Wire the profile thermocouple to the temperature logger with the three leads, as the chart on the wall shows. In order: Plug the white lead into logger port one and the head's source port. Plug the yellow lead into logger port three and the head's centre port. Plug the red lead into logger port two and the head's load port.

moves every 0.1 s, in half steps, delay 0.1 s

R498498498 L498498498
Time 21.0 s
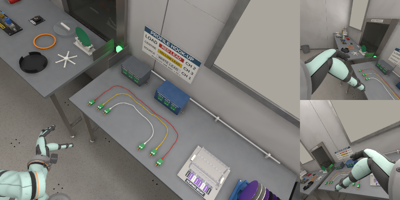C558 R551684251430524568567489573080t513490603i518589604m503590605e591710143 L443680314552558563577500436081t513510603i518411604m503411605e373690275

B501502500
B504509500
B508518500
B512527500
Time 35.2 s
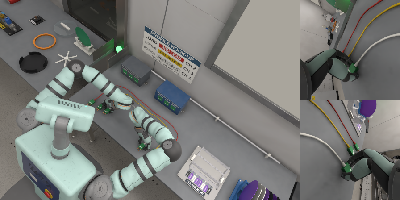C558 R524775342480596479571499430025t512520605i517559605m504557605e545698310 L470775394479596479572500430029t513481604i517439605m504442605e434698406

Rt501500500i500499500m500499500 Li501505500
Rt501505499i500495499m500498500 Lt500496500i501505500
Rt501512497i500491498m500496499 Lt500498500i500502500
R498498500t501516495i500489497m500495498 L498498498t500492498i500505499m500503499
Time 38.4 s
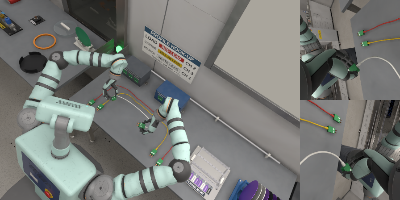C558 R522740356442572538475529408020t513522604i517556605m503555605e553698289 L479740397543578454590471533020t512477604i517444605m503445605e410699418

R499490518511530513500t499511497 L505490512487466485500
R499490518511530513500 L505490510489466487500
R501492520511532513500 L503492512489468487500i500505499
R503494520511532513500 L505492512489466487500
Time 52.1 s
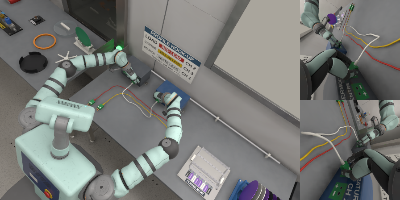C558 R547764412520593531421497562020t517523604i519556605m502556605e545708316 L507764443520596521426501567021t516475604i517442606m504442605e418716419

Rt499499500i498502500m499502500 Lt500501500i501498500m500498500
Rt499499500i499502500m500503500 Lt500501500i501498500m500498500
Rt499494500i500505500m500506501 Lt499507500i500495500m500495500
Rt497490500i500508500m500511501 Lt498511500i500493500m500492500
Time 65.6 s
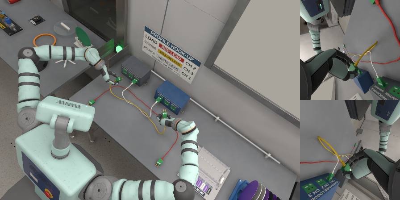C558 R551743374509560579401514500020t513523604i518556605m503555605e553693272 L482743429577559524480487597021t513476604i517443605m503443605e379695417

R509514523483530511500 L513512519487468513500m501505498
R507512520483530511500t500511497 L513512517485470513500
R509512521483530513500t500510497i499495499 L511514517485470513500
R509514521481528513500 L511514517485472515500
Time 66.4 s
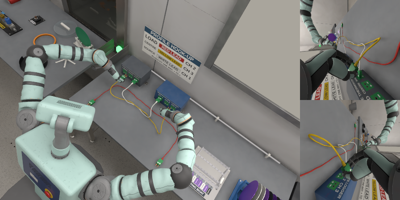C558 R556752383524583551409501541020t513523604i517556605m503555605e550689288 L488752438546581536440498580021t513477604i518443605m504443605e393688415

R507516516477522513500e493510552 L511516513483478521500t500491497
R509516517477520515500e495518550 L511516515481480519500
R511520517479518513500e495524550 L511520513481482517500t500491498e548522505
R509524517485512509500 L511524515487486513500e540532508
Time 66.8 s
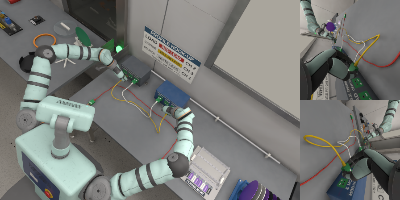C558 R558756386521593531417500556020t513523604i517556605m503555605e548691297 L490756442527592529428499569021t513476604i518443605m504443605e404689415

R509524515490508507500 L511526515491490510500e542530506
R507522512 L509522513e536524504
R506520508498502500500 L506518508e524526507
R504512504 L502512504
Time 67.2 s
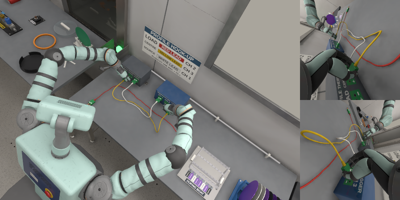C558 R560762390518595524420500560020t513523604i517556605m503555605e548695304 L492763445520595525424499565021t513477604i518443605m504443605e409694416

R500500500 L500502500
hold
hold
hold
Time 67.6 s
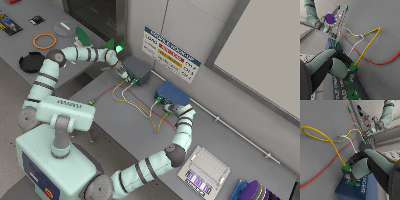C558 R561764390518595523420501560020t513523604i517556605m503555605e548696304 L493764445520595525424499565021t513477604i518443605m504443605e409694416

hold
R504498504504498496500 L504498504
R508500508506496492500 L509498511
R508500508506496494500 L509498511502502498500
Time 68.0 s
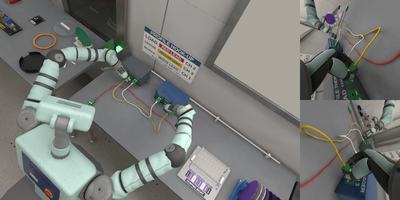C558 R562764391520595526419501559020t513523604i517556605m503555605e548696304 L494764446520595525424499565021t513477604i518443605m504443605e411696416

R508498508504496496500 L508496508502504498500
R506496508504496498500t499510498i501495499 L506496508502504498500
R506496506502496498500 L504498506504502498500
Rt498512497i500494499m500494498 L504498504t500490497
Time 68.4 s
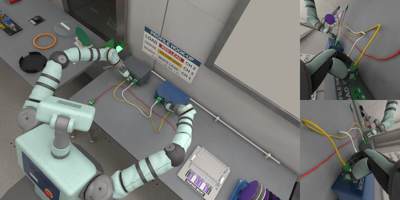C558 R563764393521593529418501557020t514523604i518556605m503555605e548699306 L495764449522594526426499567021t514476604i518443605m504443605e413698416

R504500502t498513496m500494497 L502498504t499488497i500506499m499506498
Rt498515496i499492498m500493497 L500498504500500498500t499487496i500507499
Li499508498m500507498
Lt498487496i499508498
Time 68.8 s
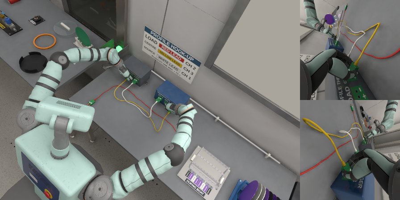C558 R564764394521593529417501556020t513523604i518556605m503555605e548699307 L496764449522594526426499567020t515476604i518442605m503443605e413698416

hold
Rt500521492i499487496m501490496 Lt499481493i500512496m500509496
R500498500502500500500t502534484i499478492m501486494 L502498504500502500500t501468484i499522492m500514494
R502498502t504540477i499474488m501483492 Lt503462478i499526489m500517492
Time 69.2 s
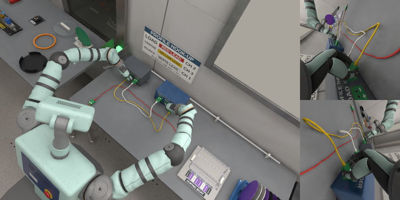C558 R564764394521593530417501556019t513524604i518556605m504555605e548699306 L496764449523594526427499568019t515475604i518443605m504444605e413698416

Rt504540477i499473488m500482492 L502498506502502498500t502461477i499527488m500517492
R502496502t504540477 L502498506502504498500t502462478m500518492
L502498506
R504498504502498500500i500472487 L502496504500504500500
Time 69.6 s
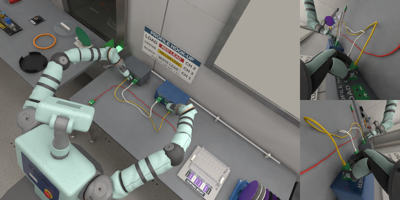C558 R564764394521593530417501556018t514525604i516556605m501555605e548700307 L496764450524594526429499570018t515474604i518443605m503444605e414700417

R506498504 L504498506500504498500
R510500507502496500500 L505500510502506498500
R514500509504492498500 L507500514504510496500
R519502511506488494500 L509502521506512494500
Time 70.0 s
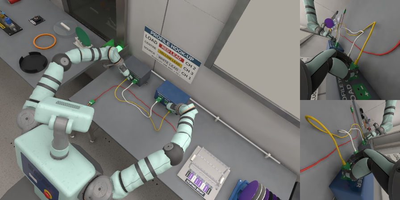C558 R565764395519593532415500552017t516525604i518556605m501554605e548702308 L497764450526593525432499574018t517474603i519443605m503444605e416702417

R521504513506486494500t500539477 L509502523506514496500
R517506511504490498500 L509504523504510496500t501463478i498529487m501516494
R513506511500502500500t502539477m503486494 L511504521502498498500
R509504511496512500500 L509504513500488502500
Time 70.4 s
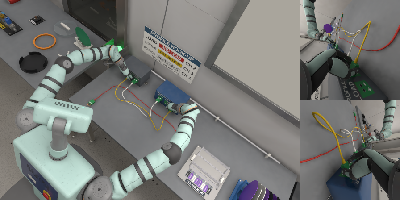C558 R566763396518592536412499547016t519527603i519558606m501554604e547705311 L498764452530592525437499578017t521472603i518441605m504443605e419706417

R504504504494516502500 L504500502496484506500
R498502500492514506500 L500498496492484506500
R498502498
R498502498496504502500
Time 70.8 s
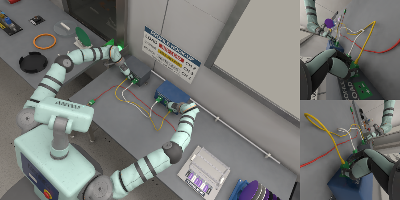C558 R566763396519593531415499553017t519526604i519557606m502554604e547702310 L497764452524594524431500572017t518473603i517442605m504444605e417703417

L500498500
Lt501463477m500516493
hold
L500498500500498502500
Rt500524490i498484494m502492497 Lt501477490i500517495m501509497
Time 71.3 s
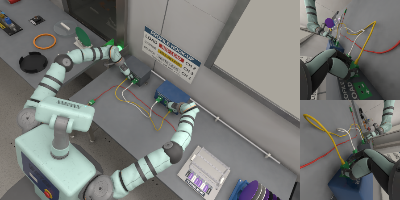C558 R566763396519593530416499554017t518526604i519557606m502554604e547702309 L497764451524594524431499572017t518473603i517442605m503444605e417702416

Rt500502500i500498500m500499500 Lt500498500i500502500m501501500
Rt500499500i500501500m500501500 Lt500501500i500499500m500499500
Rt500499500i500501500m500502500 Lt500501500i500499500m500499500
Rt500499499i500502499m500503500 Lt500501500i500498500m500498500
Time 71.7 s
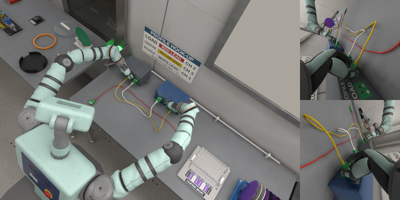C558 R566763396519594530416499554020t518523604i520559606m502554604e547702309 L497764452524594524431499572022t518476604i517441606m503442606e417702416

Rt500498500i500502500m500504501 Lt500502500i500498500m500498500
Rt498491500i499507500m500510502 Lt498510500i500492499m500492499
R498498498t496490500i499507500m501512501 Lt496510500m500493499
Rt496493501i499504500m502507501 Li500496500m500496500
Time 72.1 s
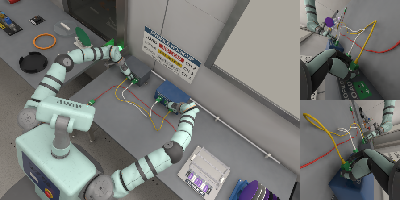C558 R566764396519594529416500554031t518518604i519563606m502562605e547702309 L498764452523594524430499572032t517481604i517435605m503437605e417702416

Rt496497500i499500500m501501500 Lt497503500i500501500
R494488494t498500500m501498500 L496488494m500501500
R493468488500496498500 L493468490502504500500t498500501
R489452481498490496500t499500500 L485452483502510502500
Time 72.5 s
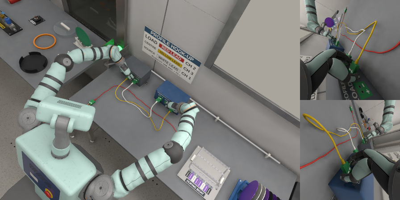C558 R566762395519594529416500554038t514514604i518565606m503565605e547700308 L497762451524594524431499572039t514486604i517434605m503435605e416700416

R485446473496484496500 L479446477504518504500
R484450471494476494500 L477452477508526506500
R486462471494470492500 L479464479510532509500
R490472471495468490500 L479472481510534509500
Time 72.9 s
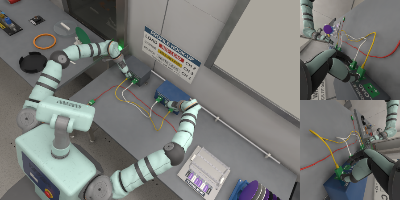C558 R563752390519594530409505541038t513514604i518565606m503565605e546693305 L493752447524594525443493582038t513486605i517435605m503435605e414693414

R492478471495468488500 L479478481510536509500
R490480471495468488500 L479480479512536509500
R488482469495470488500 L477482477512534507500
R488484467495470486500 L475484477512534507500
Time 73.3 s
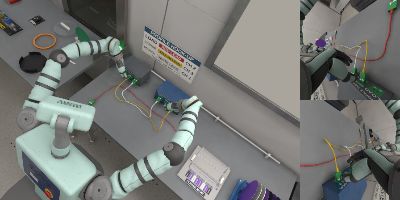C558 R561747384520593531403515517038t513514604i518565606m503565605e545690303 L489747443526593526468483593038t513486605i517435605m503435605e414690413

R488484465495468486500e498492494 L475484477514534509500e500494496
R488486465495468486500 L475486479514534507500e496492496
R488488463495470484500 L475488479514532507500
R488490461493470484500 L473488476516532509500
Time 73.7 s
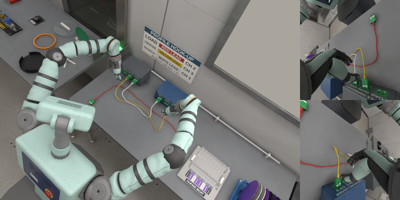C558 R559745377523592533404527492038t513514604i518565606m503565605e545686299 L484745439528592528494472596038t513486605i517435605m503435605e411685411

R488490461493470484500e501492488 L471490474516534509500
R490490461493470484500e503496484 L471492474516534507500
R490494461493470484500 L471494476516532509500e486494499
R488496461493470484500 L471494476514532509500
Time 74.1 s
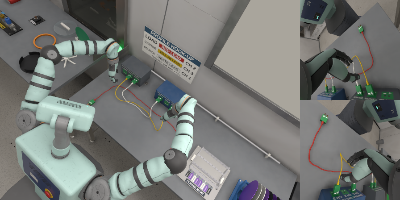C558 R557743369527590535413538469038t513514604i518565606m503565605e545682294 L478743434531590532520461590038t513486605i517435605m503435605e407681409

R488494461491470483500e501494482 L471494476514532509500
R488494459491470483500e503498482 L471496474515532511500
R490498457491472483500e501496484 L471498474515532513500e492496500
R492498458489472485500e503498486 L471498474513532513500
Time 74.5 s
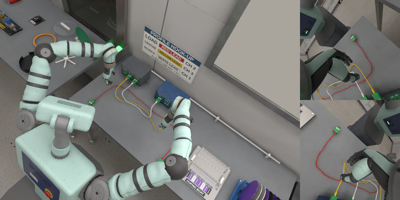C558 R555743360530588536428546448038t513514604i518565606m503565605e545680287 L472743429532588535545454576038t513486605i517435605m503435605e403678408

R490498461487470487500e501498490 L471498476511532513500
R490502459487470487500e500498492 L471500476511532515500e496500500
R490502459485472487500e503502490 L473502476511532515500e496504502
R490500461485472489500e502502492 L473502476509534515500
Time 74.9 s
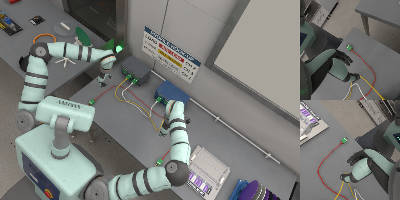C558 R554743351531588535447547429038t513514604i518565606m503565605e545680283 L466743424532588535567453558038t513486605i517435605m503435605e400676407

R492502462484470491500e500500496 L473504478507534516500e502498498
R492502462482470493500e502500496 L473504478505532516500e504502502
R492506463482470495500e504506498 L473506478503532518500e506500498
R492506465482472497500e504508500 L475504481503532518500e510498499
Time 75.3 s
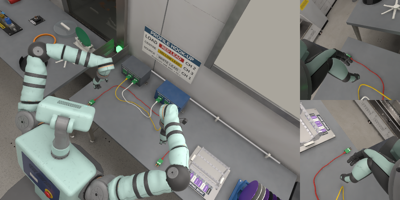C558 R552744343530590531468540414038t513514604i518565606m503565605e546680280 L460744419530590531584459536038t513486605i517435605m503435605e399675407

R494506468480472497500e504506502 L477506483501532518500e510506503
R496504470480470499500e502502502 L479506483499532518500e512502501
R494508470482470503500e504506502 L479508483497530520500e514498497
R494508472482472505500e502504502 L481506485495530520500
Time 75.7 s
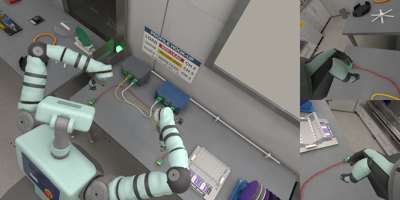C558 R551747336524594524489527404038t513514604i518565606m503565605e546681279 L456747415524594525595472513038t513486605i517435605m503435605e400674406

R495508474482472507500e500500506 L481508485493532520500e514504501
R497508476481472509500e500500508 L483508487493532518500e512510507
R495508478481472509500e504506506 L485508489491530518500
R495510480481472511500e504508508 L485510489487530517500
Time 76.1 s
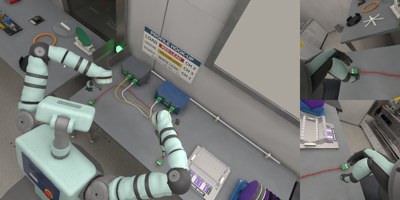C558 R550749330514598514510513401038t513514604i518565606m503565605e547681278 L452749412515598515599486490038t513486605i517435605m503435605e402675406

R497510480483472513500 L487510489487530517500
R499508482483472515500 L489510489485530517500
R499508484485474517500 L488510491483528515500
R497510486485474519500e506510508 L490512493481528515500
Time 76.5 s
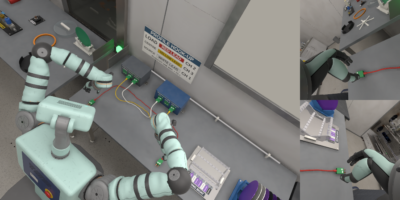C558 R549752325501600503530502405038t513514604i518565606m503565605e546681279 L449752410504600502595497468038t513486605i517435605m503435605e404675405

R497512488485474519500e510514509 L492512494481528515500
R501516488487476519500 L492514494481526513500
R501518488487476521500 L492518496479526513500
R497520490489478519500 L490522495479524513500
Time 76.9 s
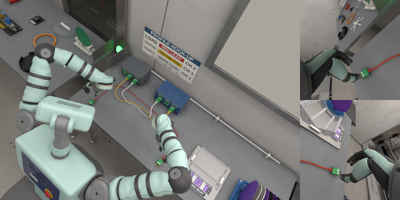C558 R549756322486599491548498412038t513514604i518565606m503565605e548683280 L447756408491599487586501449038t513486605i517435605m503435605e408675406

R499524490491480518500 L492524496481520509500
R498520492493486514500 L494520496488514505500
R498508496 L496508498494508504500
hold
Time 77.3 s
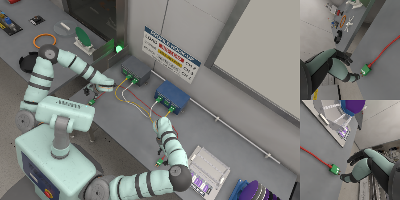C558 R548761321476595482559499419038t513514604i518565606m503565605e549685282 L445761407482596477578500438038t513486605i517435605m503435605e410677407

L498498498
hold
hold
hold
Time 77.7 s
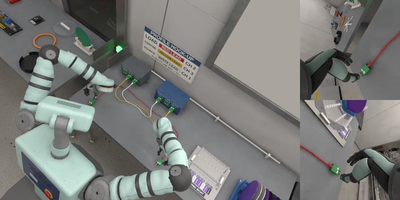C558 R548761321476596482559500419038t513514604i518565606m503565605e549685281 L445761407482596477578500437038t513486605i517435605m503435605e410678407

R498508500500488500500 L500508500
R500520500500476500500 L500520500502502500500
R500526500500472500500 L500528502
R500530500502472500500 L500532502500502500500
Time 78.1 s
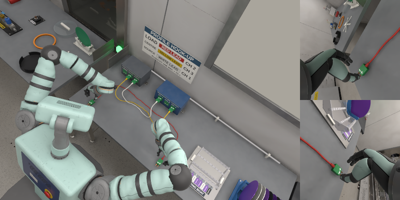C558 R549765321479595479570500429038t513514604i518565606m503565605e549686283 L446765407481596478577500437038t513486605i517435605m503435605e412680408

R498536498502480500500 L500536500500502498500
R498540498 L498540500
R498532498500498500500 L498532500
R498520500 L498520500
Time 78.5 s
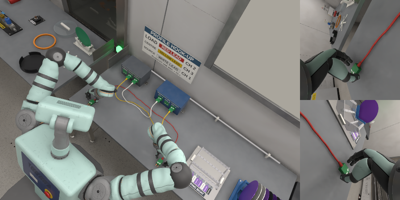C558 R549774321481596477577500436038t513514604i518565606m503565605e551690285 L446774408482596478577500436038t513486605i517435605m503435605e414685410

R498506498 L498508498
R498500498 L498500498
hold
Li501501500
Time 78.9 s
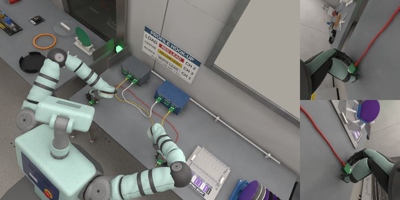C558 R549775321481596477577500436038t513514604i518565605m503565605e551691286 L446775408482596478577500436038t513486605i517435605m503435605e415686410

Rt500502500i500497500m500497500 Lt500497499i501502500m500503500
Rt500508500i500495500m500492500 Lt500495499i501508500m500508500
Rt500510500m500495500 Lt500495500i500511500m500505500
Rt500504500i500494500m500495500 Lm500505500
Rt500503500i500494500m500496500 Lt500497500i500504500m500504500
Rt500503500i500494500m500496500 Lt500496500i500503500m500504500
